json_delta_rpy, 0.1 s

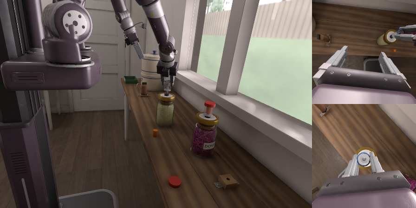R 487 76 988, 27 41 -87, 83 -56 -1, 35. L 386 275 1101, 46 -8 -89, -17 -98 0, 94. Base. Camera 123 -784 1219, 31 88 -35, 95 -31 7

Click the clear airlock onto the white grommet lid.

{"right": {"grip": 0.26}}
